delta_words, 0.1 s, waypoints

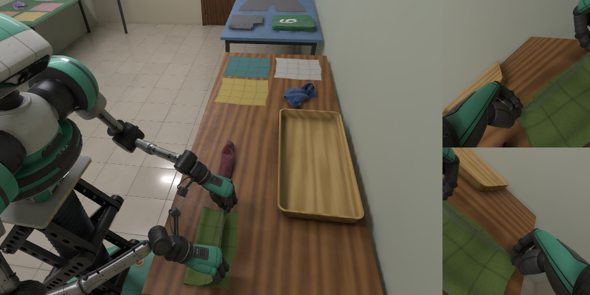R -46 841 418, 14 99 0, 99 -14 -4, 0, tips 16 45 122, 22 55 126, 4 55 124, -12 50 122, -28 53 109. L -14 841 639, 13 99 -3, -96 13 25, 0, tips 16 -47 121, 23 -55 126, 5 -53 124, -12 -49 122, -28 -52 110. Base. Camera 1680, -2 66 75, 100 3 0

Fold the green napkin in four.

R right 14 down 20 near 2 tipleft 1t500504498i499492497m500499500r500501500l500502500 L right 14 down 22 near 2 tipleft 1t501485492i498515494m500503498r500500500l500499500 B500500500
